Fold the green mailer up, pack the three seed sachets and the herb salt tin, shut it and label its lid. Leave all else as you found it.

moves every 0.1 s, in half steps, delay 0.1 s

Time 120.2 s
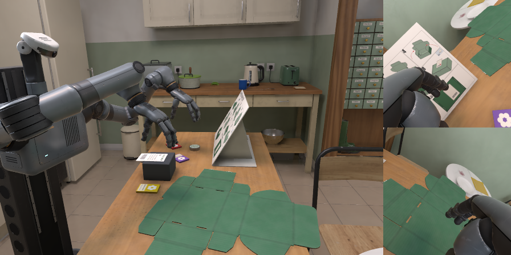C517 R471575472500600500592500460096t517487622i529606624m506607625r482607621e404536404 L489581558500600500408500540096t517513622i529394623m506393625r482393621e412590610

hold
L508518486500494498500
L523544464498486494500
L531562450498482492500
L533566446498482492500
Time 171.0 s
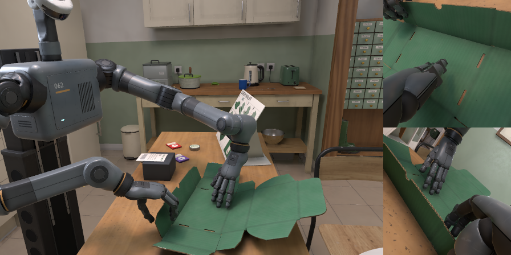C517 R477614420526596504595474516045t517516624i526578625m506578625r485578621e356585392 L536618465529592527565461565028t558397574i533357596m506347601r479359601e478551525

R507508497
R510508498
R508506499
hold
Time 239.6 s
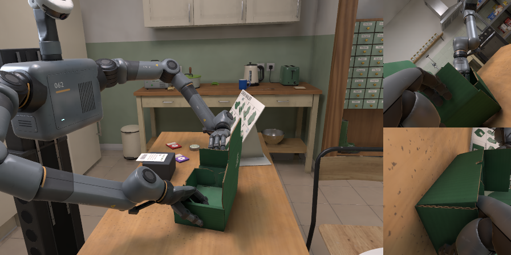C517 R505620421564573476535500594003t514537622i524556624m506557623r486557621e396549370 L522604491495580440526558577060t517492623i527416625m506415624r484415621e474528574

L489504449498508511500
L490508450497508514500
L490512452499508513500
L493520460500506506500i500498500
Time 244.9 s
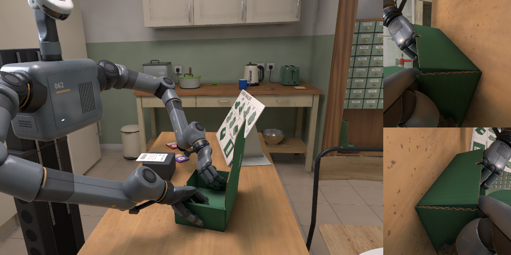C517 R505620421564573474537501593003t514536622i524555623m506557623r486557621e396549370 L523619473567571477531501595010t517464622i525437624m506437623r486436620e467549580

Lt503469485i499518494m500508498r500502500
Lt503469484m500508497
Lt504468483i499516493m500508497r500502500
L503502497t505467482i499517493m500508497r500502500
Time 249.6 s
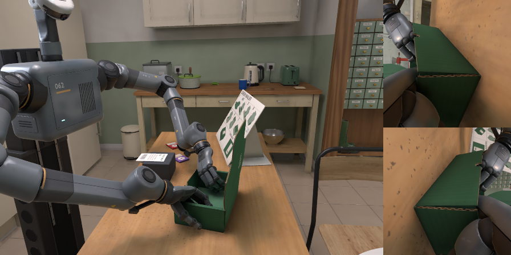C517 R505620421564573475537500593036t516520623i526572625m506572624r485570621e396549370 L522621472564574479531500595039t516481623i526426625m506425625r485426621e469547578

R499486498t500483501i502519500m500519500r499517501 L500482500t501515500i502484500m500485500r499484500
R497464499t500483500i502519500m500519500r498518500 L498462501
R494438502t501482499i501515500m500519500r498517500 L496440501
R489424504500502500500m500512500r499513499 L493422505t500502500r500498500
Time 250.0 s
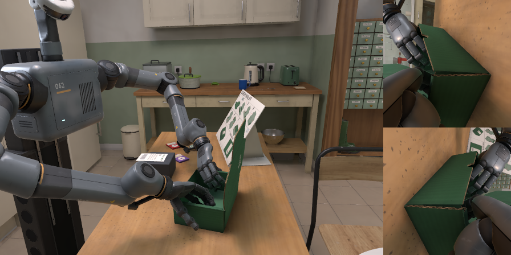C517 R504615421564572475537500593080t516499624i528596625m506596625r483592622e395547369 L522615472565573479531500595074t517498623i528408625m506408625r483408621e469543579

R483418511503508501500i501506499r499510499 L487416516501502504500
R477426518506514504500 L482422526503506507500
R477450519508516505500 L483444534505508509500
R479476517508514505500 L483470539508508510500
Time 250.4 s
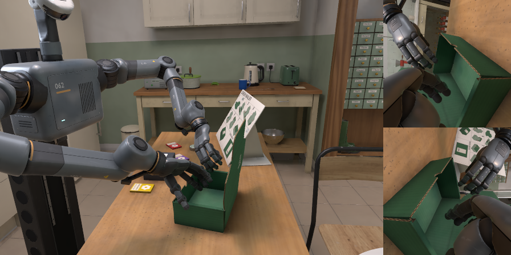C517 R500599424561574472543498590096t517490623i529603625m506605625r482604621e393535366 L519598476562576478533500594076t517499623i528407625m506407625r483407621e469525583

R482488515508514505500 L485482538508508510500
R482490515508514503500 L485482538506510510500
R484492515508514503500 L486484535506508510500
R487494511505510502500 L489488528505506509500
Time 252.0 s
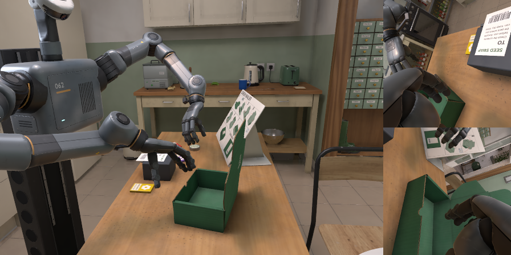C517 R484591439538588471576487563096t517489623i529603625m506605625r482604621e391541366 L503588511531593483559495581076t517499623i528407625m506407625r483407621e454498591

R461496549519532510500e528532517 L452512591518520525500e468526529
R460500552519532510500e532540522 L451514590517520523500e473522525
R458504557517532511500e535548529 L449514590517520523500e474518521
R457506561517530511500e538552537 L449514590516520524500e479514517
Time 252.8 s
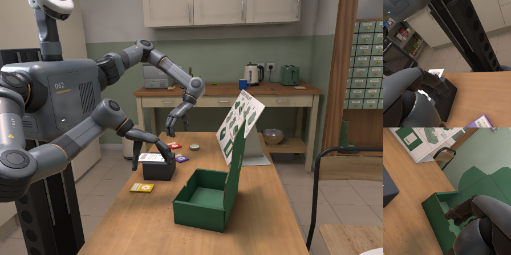C517 R464593463513598485598490517096t517489623i529603625m506605625r482604621e404560379 L483593546500600500579500562076t517499623i528407625m506407625r483407621e441505601

R455514560517532511500
R455510562517530511500
R459510561517530511500
R475506540511520506500
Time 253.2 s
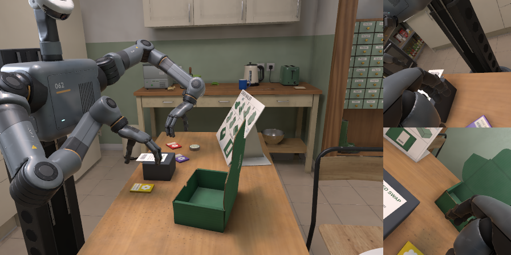C517 R454596477503600497600497492096t517489623i529603625m506605625r482604621e410572393 L483593546500600500579500561076t517499623i528407625m506407625r483407621e442505601

hold
R497500499
hold
hold
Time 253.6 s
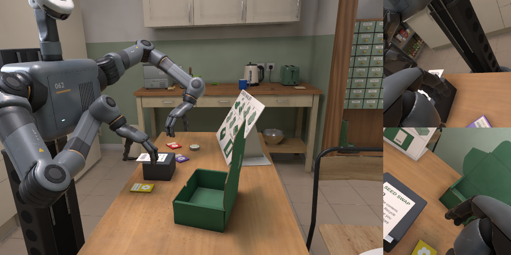C517 R452596481501600500599499486096t517489623i529603625m506605625r482604621e410577399 L483593546500600500579500561076t517499623i528407625m506407625r483407621e442505601

hold
L499500503
R498500501 L497500503
hold
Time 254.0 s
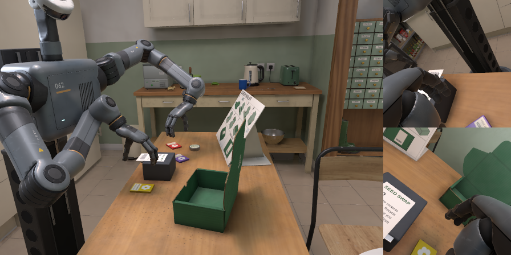C517 R452596481501600500599499486096t517489623i529603625m506605625r482604621e410577399 L483593546500600500579500561076t517499623i528407625m506407625r483407621e442505601

L498498501
hold
hold
R502542499501500502500
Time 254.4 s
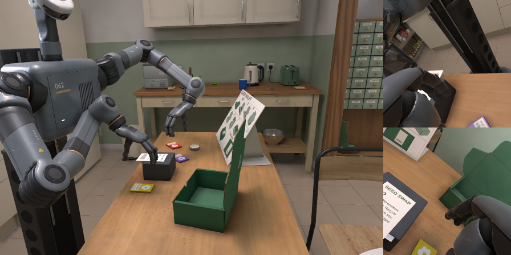C517 R452596481501600500599499486096t517489623i529603625m506605625r482604621e410577399 L482593547500600500579500561076t517499623i528407625m506407625r483407621e441505601

R504578500e479506484
R504562499e485502489
hold
hold
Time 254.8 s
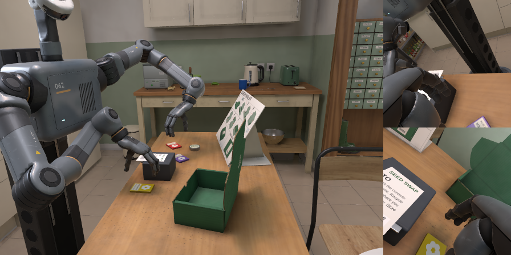C517 R452607480500600500599500486096t517489623i529603625m506605625r482604621e408578397 L482593546500600500579500561076t517499623i528407625m506407625r483407621e441506601

hold
hold
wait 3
R501520497500504500500
R502540495500508500500
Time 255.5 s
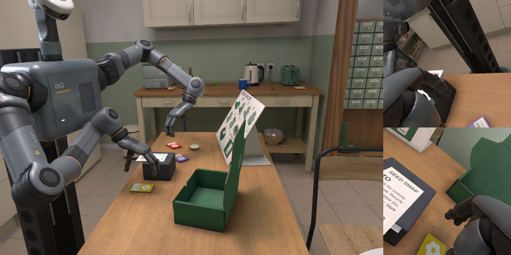C517 R453608481500600500599500486096t517489623i529603625m506605625r482604621e407577397 L482593547500600500579500561076t517499623i528407625m506407625r483407621e441505601

R502550493500508500500
R500546496500508500500
R500540496500506500500
R499530498e495502498
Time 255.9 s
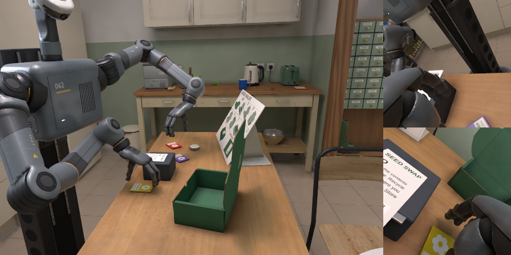C517 R453618479500600500598500480096t517489623i529603625m506605625r482604621e404580397 L482593546500600500579500561076t517499623i528407625m506407625r483407621e441505601

R499522498500502500500e499498498
R502518499 L500500500
R501518502
R500516500
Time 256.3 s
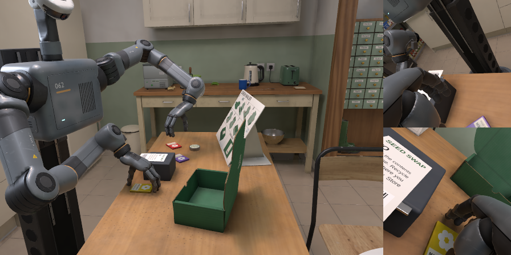C517 R453623479500600500598500479096t517489623i529603625m506605625r482604621e403580397 L482593547500600500579500561076t517499623i528407625m506407625r483407621e441505601

hold
R498508501
hold
hold
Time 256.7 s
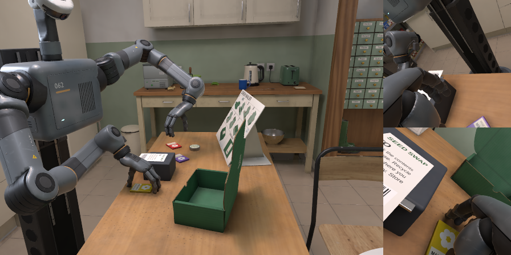C517 R453624479502600500598498478096t517489623i529603625m506605624r482604621e403581397 L482593547500600500579500561076t517499623i528407625m506407625r483407621e441505601

R500502500t500509501i500496500m500494500r501494500
R500498500i500496500
Ri500497500r501494500
Rt499505500i500500499m500494501r501494500
Rt499505500i500502498m500494500r501494500
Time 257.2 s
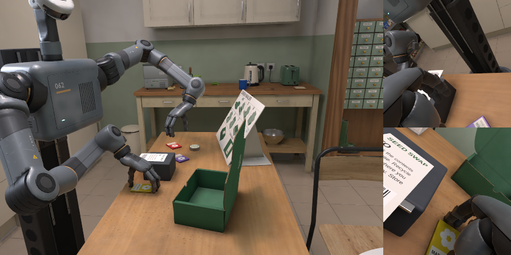C517 R453623479501600500598499479084t517498624i528596626m506600624r483599621e403581397 L482593547500600500579500561076t517499623i528407625m506407625r483407621e441505601

Ri500502498r501494500
Rt501500500i501507498m500495500r501494500
Rt500502500m500499500r500500501
Rt500507501i500502500
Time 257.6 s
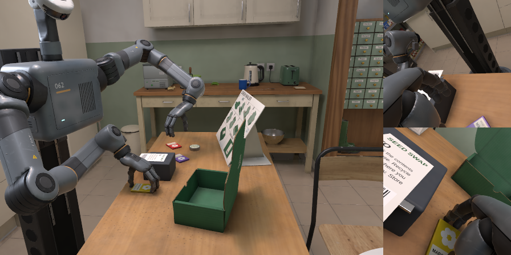C517 R453623479500600500598500479080t517500623i528597626m506596624r483593620e403581397 L482593547500600500579500561076t517499623i528407625m506407625r483407621e441505601

Rt500510501i500497501m500498500
Rr500499500
Rm500496500
hold
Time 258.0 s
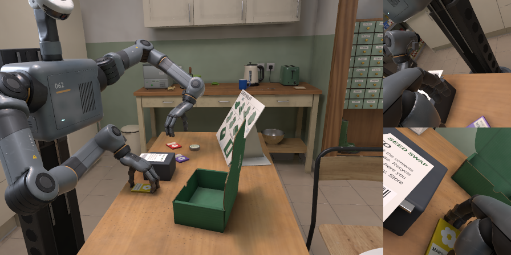C517 R453623479500600500598500479077t517504624i528598626m506596624r483594621e403581397 L482593547500600500579500561076t517499623i528407625m506407625r483407621e441505601

Rr500498500
hold
Rr500497500
hold
Ri500499500
Rt499505500r500497500
hold
Rm500496501
hold
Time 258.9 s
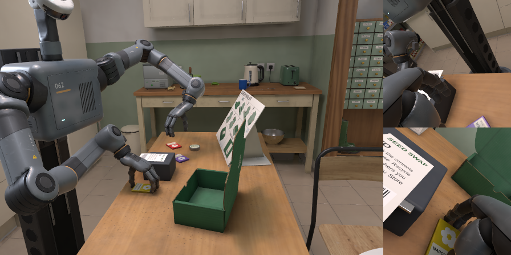C517 R453623479500600500598500479075t517505624i528597626m506595624r483593621e403581397 L482593547500600500579500561076t517499623i528407625m506407625r483407621e441505601

hold
Rt500505500m500496500
hold
hold
R499480498
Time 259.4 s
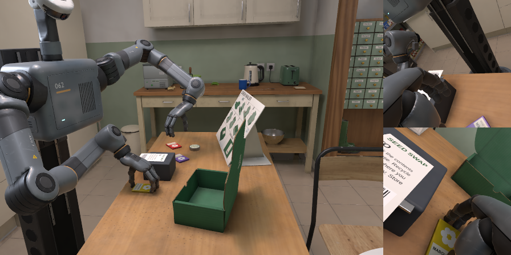C517 R453623479500600500598500479074t517505624i528597626m506595625r483592621e403581397 L482593547500600500579500561076t517499623i528407625m506407625r483407621e441505601

R499458498
R502432499t500505500i500499500m500495500r500498500e519490499
R502414499e527488504
R505406496e528488506
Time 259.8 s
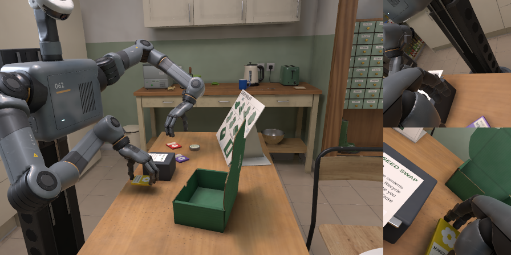C517 R453612479500600500598500479073t517506624i528596626m506595625r483591621e405579397 L482593547500600500579500561076t517499623i528407625m506407625r483407621e441505601

R515408490t500505500e526486507
R539428472500502500500e519480495
R562452455500504500500m500494500e512476480
R580478439500506500500e502474471
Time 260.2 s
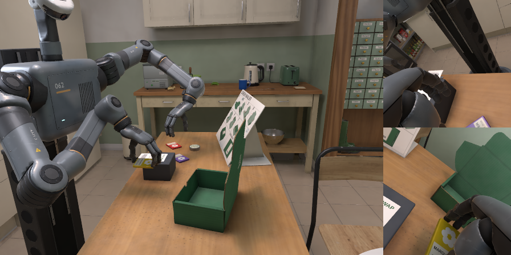C517 R459595475500600500598500478073t517506624i528596626m506595625r484590621e410576398 L482593547500600500579500561076t517499623i528407625m506407625r483407621e441505601

R586496435500506500500e497476469
R586504435500506500500e496476474
R587504437500506500500e500478478
R585504437499506498500e504478483
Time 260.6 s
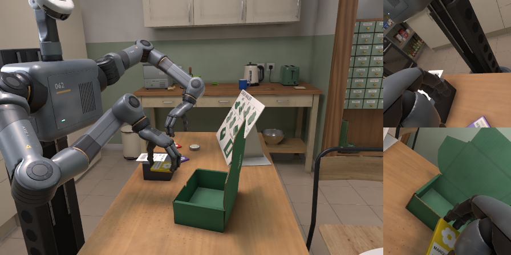C517 R477594462499600501596501474072t517506624i528596626m506594625r484590621e410571392 L482593546500600500579500561076t517499623i528407625m506407625r483407621e441506601

R586504435499506498500
R587504437499506498500
R585506437499506498500
R583514438499504498500
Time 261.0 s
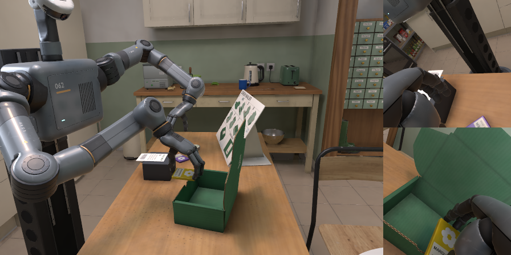C517 R496594448499600500595501469072t517506624i528596626m506594625r484590621e412567389 L482593547500600500579500561076t517499623i528407625m506407625r483407621e441505601

R575526445500504500500e515486501
R547554465e504502505
R517580487499502498500e490520508
R500590500e485528510
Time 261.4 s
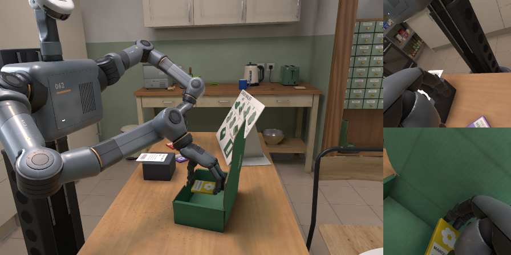C517 R509602438499600500594501467072t517506624i528596626m506594625r484590621e415564390 L482593547500600500579500561076t517499623i528407625m506407625r483407621e441506601

R497578503
R496562501
R498546501
R499532503
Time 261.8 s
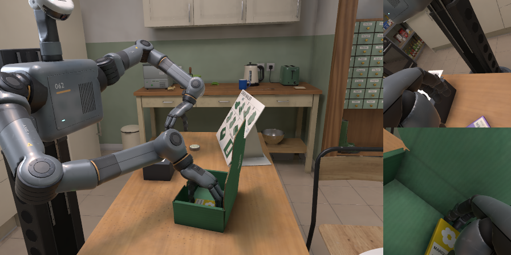C517 R509618438500600500594500467072t517506624i528596626m506594625r484590621e412570392 L482593547500600500579500561076t517499623i528407625m506407625r483407621e441506601

R499522503
R500510500
R499504498
hold
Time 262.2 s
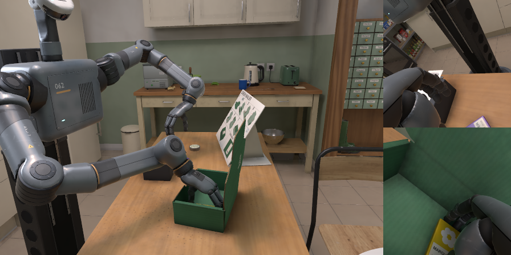C517 R509621439500600500594500467072t517506624i528596626m506594625r484590621e411571393 L482593547500600500579500561076t517499623i528407625m506407625r483407621e441506601

hold
Rt500504500i500499500m500497500 L500520500
Rt500501500m500499500 L502542499
Rt500499500i500501500m500501500r500501500 L502550499
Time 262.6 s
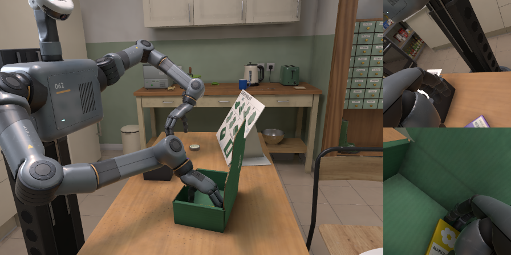C517 R509622439500600500594500467072t517506624i528595626m506594625r484590621e411571393 L482596547500600500579500562076t517499623i528407625m506407625r483407621e442506601

Rt500498500i500503500m500501500r500502500 L502548499
Rt500498500i500503500m500502500r500503500 L502550499
R500496500t500498500i500503500m500503500r500503500 L502546499
R502466499t500493500i500504499m500506500r499507500 L500528500
